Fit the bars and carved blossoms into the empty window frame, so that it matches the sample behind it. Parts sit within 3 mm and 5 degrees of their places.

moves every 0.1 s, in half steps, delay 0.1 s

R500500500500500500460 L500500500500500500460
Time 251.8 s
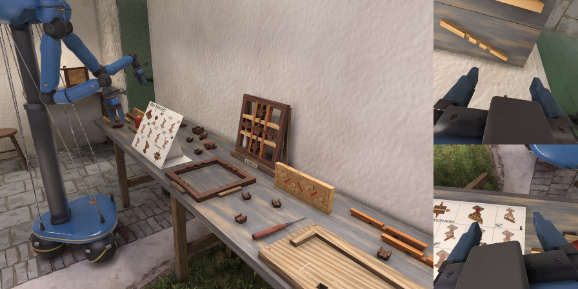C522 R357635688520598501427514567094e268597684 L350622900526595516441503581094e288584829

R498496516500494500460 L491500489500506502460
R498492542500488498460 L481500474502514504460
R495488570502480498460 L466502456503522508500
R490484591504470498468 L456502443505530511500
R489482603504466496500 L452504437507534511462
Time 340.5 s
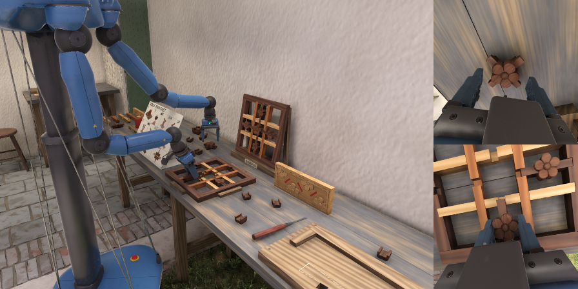C522 R469671585532592522555500417042e385606527 L487671700500600500600501508078e422589660

R500498498
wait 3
R498514500498500502500 L500512500
R496528499497498505500 L502522498
R498528498497498505500 L502522498
R500520500 L500518500
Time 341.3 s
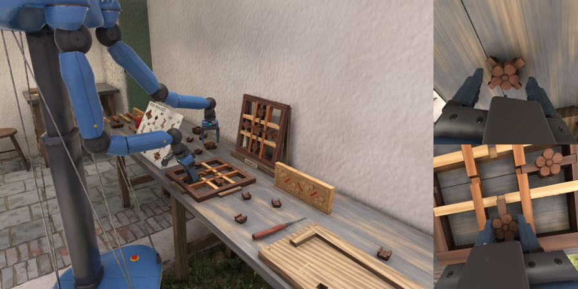C522 R469674585530593521556500417042e386606528 L487674700499600500600501508078e423588661

R502510502 L500510500
R505504503 L500504500500500498460
R502502502502500498500 L498500500500500500460
R500506500503500495500 L498500500500500500460
R500512500503500495500 L502500500
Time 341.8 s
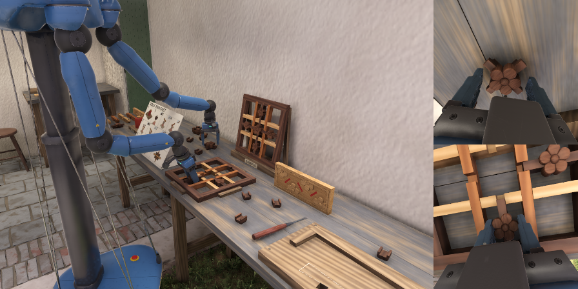C522 R469677585530593520556500417042e387606529 L487677700500600499600500508078e424587661

R500514498503500495500
R498510498502500498500 L500500500500500500460
L500500500500500500460
L500500500500500500490
L500500500500500500490
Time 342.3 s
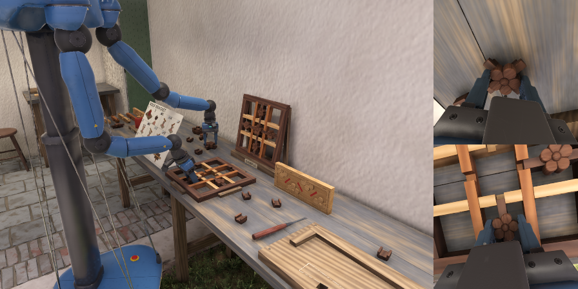C522 R469679585533592522556500417042e386606528 L487677700500600499600500508053e424587661

L500500500500500500490
hold
hold
hold
hold
hold
hold
hold
L500500498
hold
hold
hold
R500500500500500500500
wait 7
R500500500500500500510 L502472500
R500500500500500500505 L504442497
L509416496504506497500
L519402492505516495500
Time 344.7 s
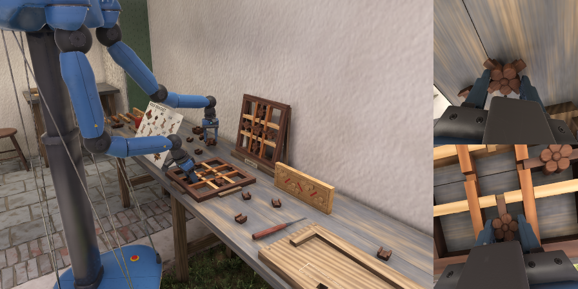C522 R469679585533592522556500417047e386606528 L487668699500600500600500508053e421590660

L530404488504524491500
L540416485506530489500
L543430478506534489500
R500494500 L540440474506536489500
R500474498 L532450466506536489500
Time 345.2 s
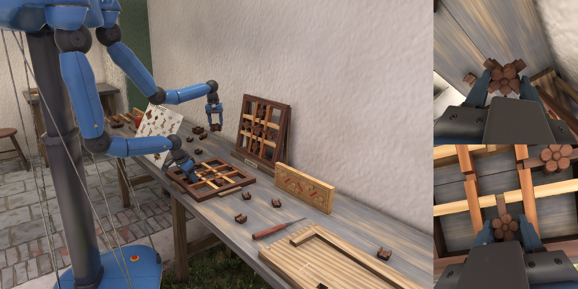C522 R469679585533592522556500417047e386606528 L497645695510599504598490481053e420592656

R501450494 L523460457504536491500
R508428478498504500500 L513468447505536493500
R520420454498506500519 L505476440505536495500
R530434430496510501500 L498488431503538495500
R539456412494512501500 L495496426504538497500
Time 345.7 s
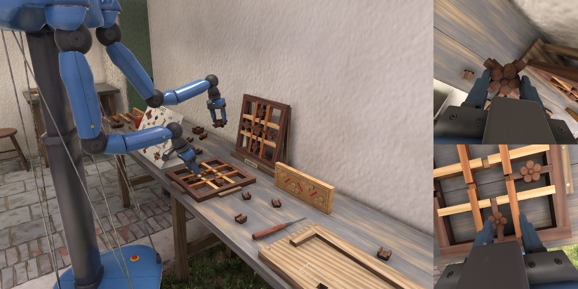C522 R472663578533592520553500415048e384606526 L501636681519598504584486448053e418594650

R543468403494514499500 L488506421506536499500
R545472400496514499500 L483510418506536499500
R543476399494514499500 L478514415506538499500
R543476399494514499500 L476514413504538499500
R543476401494514501500 L476514413504536499500
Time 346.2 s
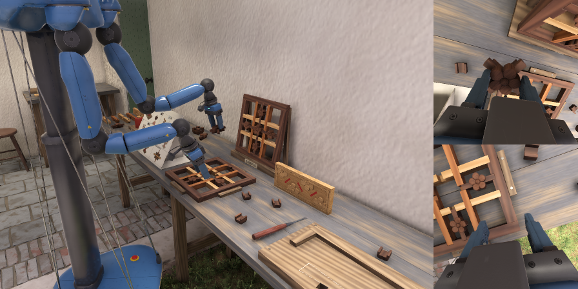C522 R483655551535593512542495409066e385606526 L497639659522598502560488421053e410600641

R545474400494514501500 L478516415506536499500
R545476400494514499500 L480518414504536501500
R544476398494514499500 L483520416502538502500
R543476401494514501500 L483520418503538504500
R543474401494514501500 L483522420503536504500
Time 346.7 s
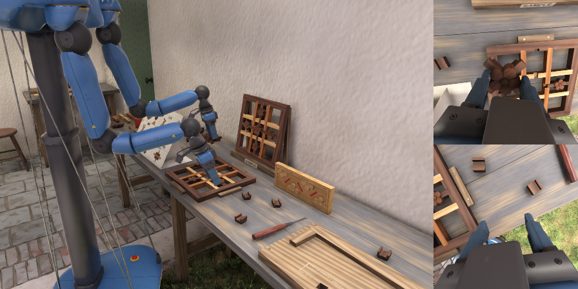C522 R495648524536593503530492405066e394606525 L491644635521598498529492405053e401603634

R543474401494514501500 L486526423503536506500
R539474403494514501500 L488528425504536509500
R534478419494512501500 L491528426504536511500
R527484438496510501500 L491530430504534511500
R514492467 L492534434504534513500
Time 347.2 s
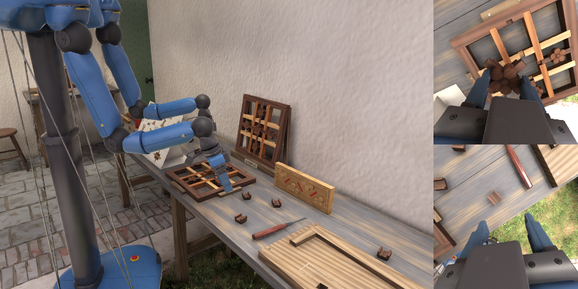C522 R506641499534594495519488403066e408602519 L488651614512599497495497400053e402603629

R502496491 L494538436504534513500
L495546440506532513500
R500498500498500500500 L495556448506528511500
R500500500 L496554466503518506500
L499544484500508502500
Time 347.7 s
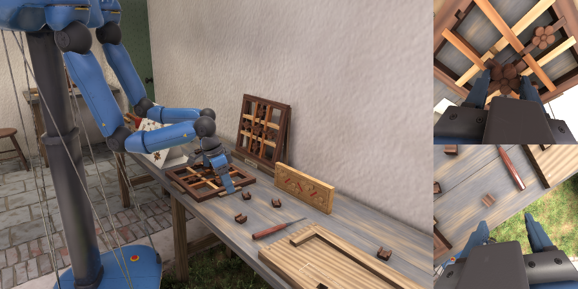C522 R507641496534594493517486402066e411601518 L487664598500600500467500406053e410599622

L499524496
hold
hold
hold
hold
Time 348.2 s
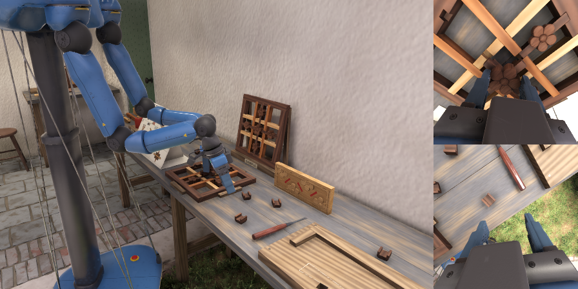C522 R507641497534594493517486402066e411601518 L486669597500600500465500406053e411599621

hold
L502502502
L503506504
L502512502
L500516500
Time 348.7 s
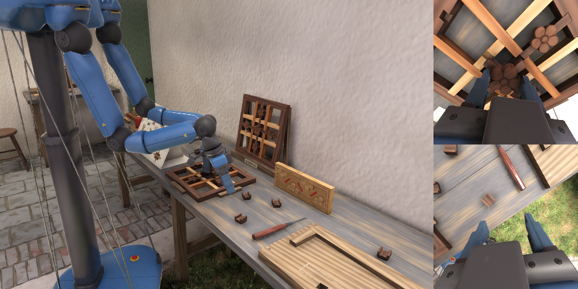C522 R507641496534594493517486402066e411601518 L487670597499600500465500406053e412598621

L500516500
L500516500
L500514500
L500512500
L500512500
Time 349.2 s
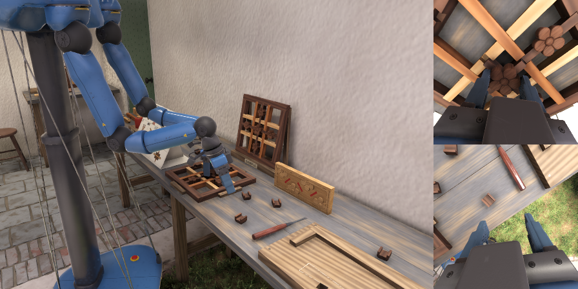C522 R507641496534594493517486402066e411601518 L487675597499600500465500406053e413598621

L500514500
hold
hold
L498502500
hold
L498502500500500500511
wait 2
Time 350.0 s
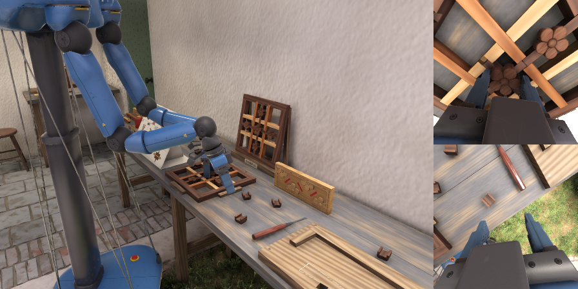C522 R507641496534594493517486402066e411601518 L487677597500600500465500406053e414598620

hold
hold
hold
L500490500
L500468500
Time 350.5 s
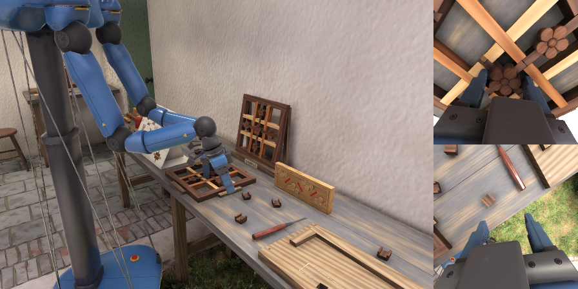C522 R507641496534594493517486402066e411601518 L487676597499600500465500406064e413598620

L508446511499500494500
L521430527499500486500
L535430545498500478500
L545440557497500472500
L551452568497500470500
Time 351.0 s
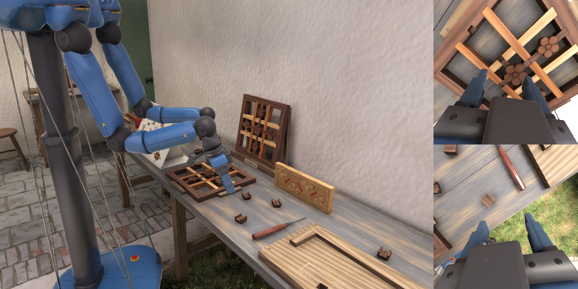C522 R507641496534594493517487402066e411601518 L493661604512599499465503406064e409600624

L554456572499502474500
L554458573500502478500
L554458573503500483500
L552458574504500487500
L550458574504500491500
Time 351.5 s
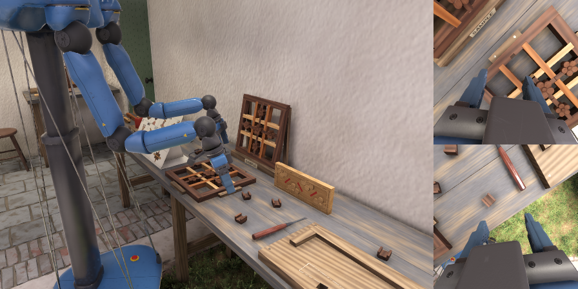C522 R507641496534594493517486402066e411601518 L507649624532595498466510407064e408601630

L543464567505500495500
L534472553504500497500
L522482533504500497500
L508490513
hold
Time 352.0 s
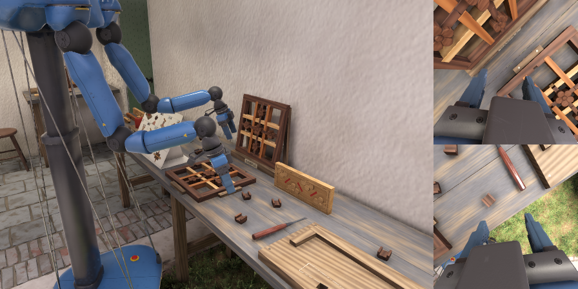C522 R507641497534594493517486402066e411601518 L517641638536593501466515407064e416597634

hold
hold
hold
hold
L500500502
hold
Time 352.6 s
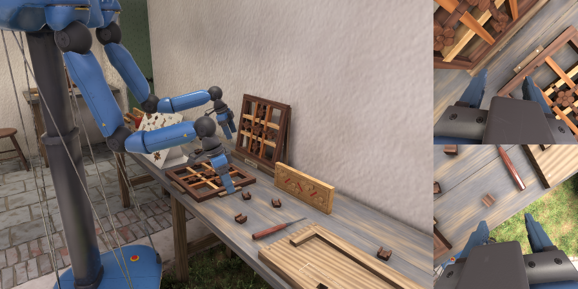C522 R507641497534594493517486402066e411601518 L516641638536593502466515407064e416597634

hold
hold
B500501502
B500505508
B500511517
B499517526
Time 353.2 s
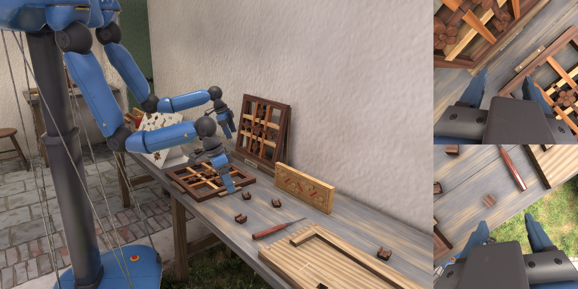C522 R508641498534594494518487403066e411601519 L516641640536593502467515407064e415597635

B499522535
B498526543
B498531551
B497535558
B497539563
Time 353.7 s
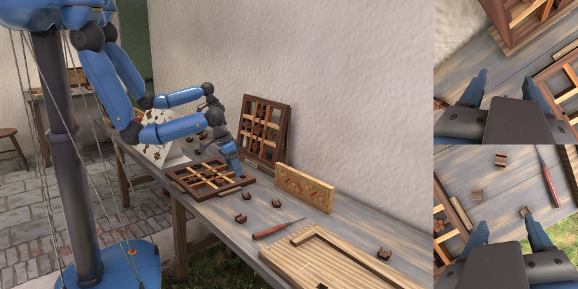C522 R516641534535594499532487406066e417601540 L504641675536593507481515403064e405597655

B496542568
B496544573
B496546576
B496548579
B495549580
